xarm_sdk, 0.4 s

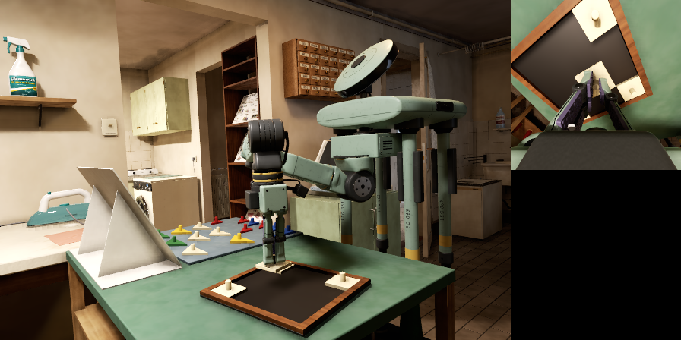R 765 216 73, -1 0 -100, -34 -94 0, 10. Base. Camera 1194 773 294, -58 -81 -6, -81 58 -5
arm.set_servo_cartesian([764.9, 215.6, 73.4, 179.7, 0.6, -19.7])
arm.set_gripper_position(70)
base.move(0.0, 0.0, 0.0)

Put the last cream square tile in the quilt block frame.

arm.set_servo_cartesian([811.1, 318.3, 69.2, 180.1, -0.1, -17.8])
arm.set_gripper_position(0)
base.move(0.2, -0.2, 0.0)
